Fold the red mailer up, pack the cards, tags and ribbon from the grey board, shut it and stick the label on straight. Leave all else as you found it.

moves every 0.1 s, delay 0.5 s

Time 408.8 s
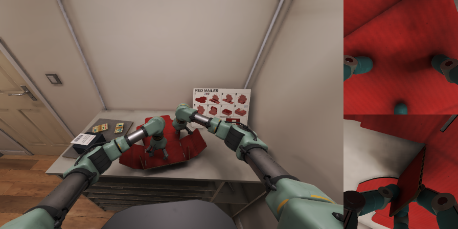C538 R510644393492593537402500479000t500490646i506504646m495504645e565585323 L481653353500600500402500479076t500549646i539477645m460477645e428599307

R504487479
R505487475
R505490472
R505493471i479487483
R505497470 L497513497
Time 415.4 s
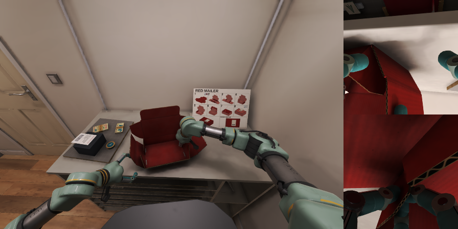C538 R515646370492592539402500479000t500492645i504504645m495504645e583590317 L448639324524571566411544486085t500556647i542476647m458476646e381619244

L524506524481511502500t500498499m508501499
L516509519473515502500t500497499i491502499
L509509516468518502500
R501516497 L504508512466516506500e497464561
L503506510467514510500e494454564
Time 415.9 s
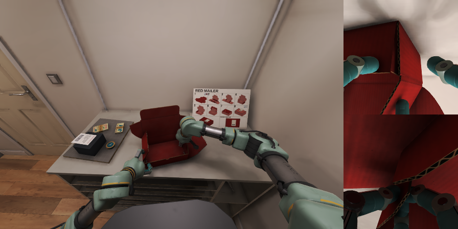C538 R515646370492592539402500478000t500492645i504504645m495504645e583590317 L463636332510565575411540477064t500543647i535483646m465483646e408635255

R502517497 L501506507471513514500e490447562
L499506506475513516500e491447554
L496507505479516515500t500492499i494502499m505503499e491452544
L494509504483517513500t500491499i493504499m506504499e495462532
L494508503488514508500t500491499i492506498m507504499
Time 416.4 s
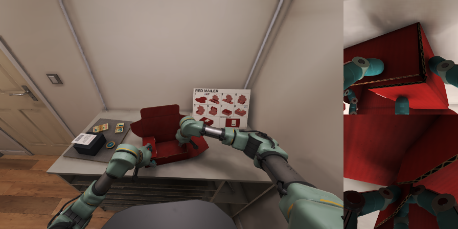C538 R515646371492592539402500479000t500492645i504505645m495504645e583590318 L470639338518586548406530482057t500544646i530486645m471485645e415629274

Lt500491499i490507497m508505498
Lt500493499i492507498m506503499
L497502502498501501500t500496500i495505499m502501500
Lt500498500i497505499m499499501
L497502502t500499500i498504499m497498501
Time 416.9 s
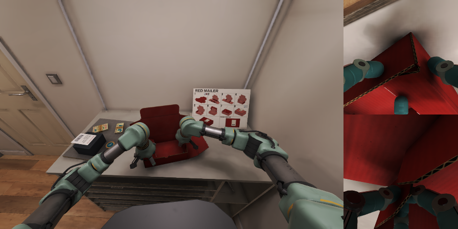C538 R514646370491592539402500478000t500492645i504505645m495504645e582590317 L469642338505599514400505497052t500542646i527485645m473485645e412608296

Lt500499500i499502500m496498502
L496503503498504501500t500496499i494505498m500501500
L493505505497513504500t500491498i488509495m508507497
L490508505496523506500t500485496i481512491m515511493e499494504
L488510502497531506500t500486497i482512492m515510494e497497501
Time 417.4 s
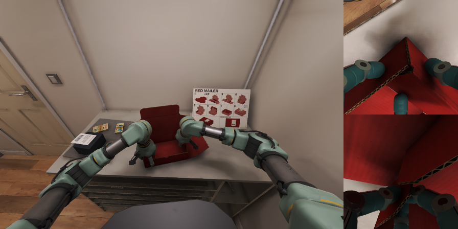C538 R514646370491592539402500478000t500492645i504505645m495504645e583590317 L469643338503599510400503502049t500540646i526486646m476486644e412607297

L488511498498536505500t500484497i483512493m511507496e495504495
L487511495498541503500i486514493m504503499
L488511493499544503500t500487497i489515494m503502500e491508489
L488509495500545503500i492515494e490507489
L489508498501539503500t500490497i494514495m505501499e492508489
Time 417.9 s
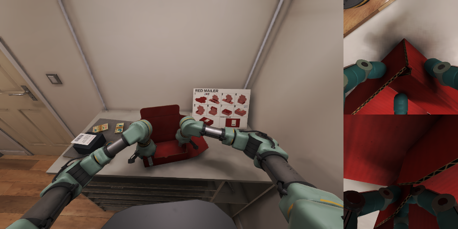C538 R514646370491592539402500478000t500492645i504505645m495504645e583590317 L468644339501600507401500513044t500539645i524487645m479488644e412606297

L490506504504527503500
L492504507506514503500i497515496m507500498
L494503507509504503500
Ri472481473 L496503506510499503500t500491498i500516497m509499497
L496502504511497502500
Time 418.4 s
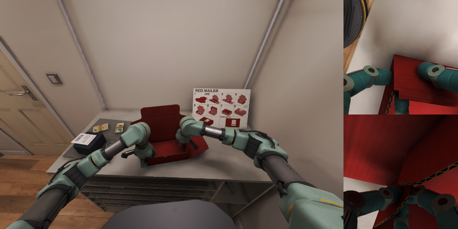C538 R515646370492592539402500479000t500492645i504505645m494504645e583590317 L464646337499600507421495562028t500531644i514489642m484493642e410607295

L497501503510497502500
Lm509497498
hold
hold
hold
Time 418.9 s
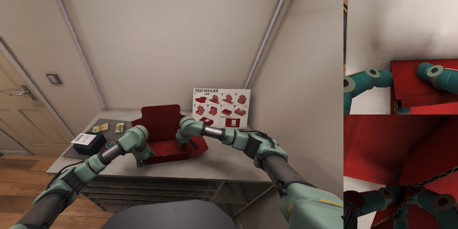C538 R515646370492592539402500479000t500492645i503505645m494504645e583590317 L462647339497599517435485575027t500530644i512490642m482494643e408610292

L499500501502501496500
L500499501503500491500t500483493i488521489m520503490
L500498500503500490500t500476487i481525481m527508482e494514483
L499498500503501491500t500475487i479524481
Lt500474487i478524480
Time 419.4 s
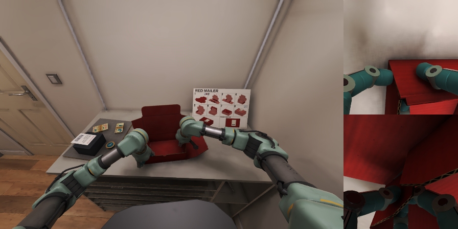C538 R515646370492592539402500479000t500492644i503505645m494503645e583590317 L462647339495597524432479571026t500529645i514490642m483494643e408612290

Lt500474487i478524479m525507484
Lt500475487i477524478m526507483
Lt500474486i477525477m526507482
hold
hold
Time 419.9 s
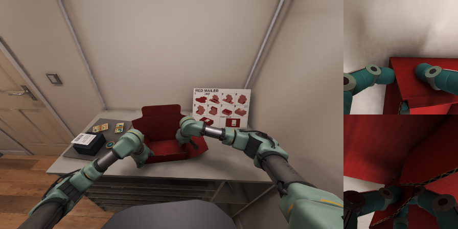C538 R515646370492592539402500479000t500492644i503505645m494503645e583590317 L462647339505596526429485569023t500528644i514493642m486495641e407615286

L501498500502501495500
L500498500502500491500
L500498500503500489500
L500499500503501491500
hold
hold
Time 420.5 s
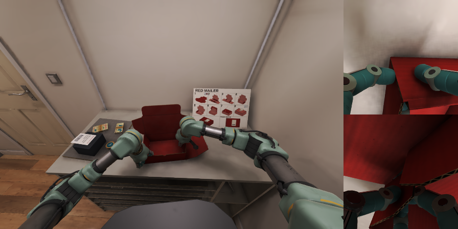C538 R515646370492592539402500479000t500492644i503505645m494503645e583590317 L462647339506596526429486569022t500527643i514493642m486495641e406616285

L501498501m526506482
L501498501502502499500
hold
hold
hold
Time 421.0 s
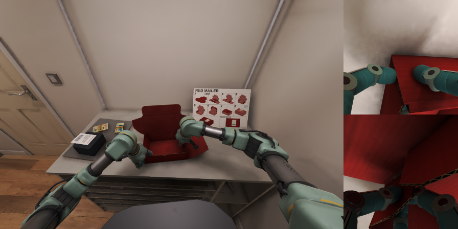C538 R515646370492592539402500479000t500492644i503505645m494503645e583590317 L462646339515595527426493567020t500525643i514494642m487494641e405618281

L501498500502501495500
L500499500502500491500
L500499500503500490500
L500499500503501491500
hold
hold
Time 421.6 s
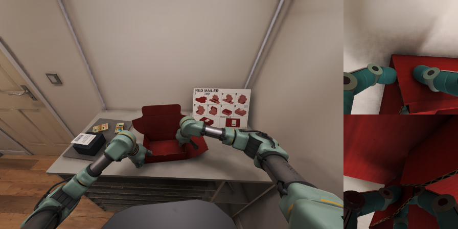C538 R515646370492592539402500479000t500492644i503505645m494503645e583590317 L461646339516595528426493567020t500525642i514495642m487494641e404618280

hold
hold
L501499501500503502500t500481491i479521482m524506485
L500499502498504506500t500486494i486518488m518502490
L499499504497507511500t500490497i490516492m514499494e506489518
